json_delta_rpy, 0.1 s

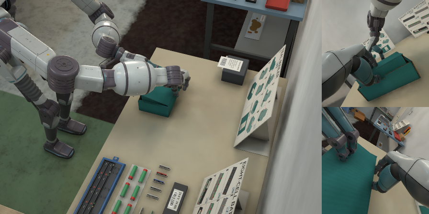R 858 -20 885, 1 0 -100, 13 99 0, 30, tips 21 34 153, 30 84 154, 6 85 154. L 706 -23 923, 54 2 -84, -84 -3 -54, 35, tips 21 -33 152, 29 -87 155, 6 -89 154. Base. Camera 1244 -1192 2352, -23 57 -79, 94 35 -3

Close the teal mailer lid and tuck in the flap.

{"right": {"grip": 0.32, "thumb": {"thumb_x": 0.3, "thumb_y": -1.9, "thumb_z": -0.2}, "index": {"index_x": -0.2, "index_y": 1.1, "index_z": 0.1}}, "left": {"position": {"x": -1.1, "y": 0.1, "z": -5.9}, "rotation": {"roll": 0.0, "pitch": -0.6, "yaw": 0.0}, "thumb": {"thumb_x": -0.2, "thumb_y": 1.1, "thumb_z": -0.1}}}
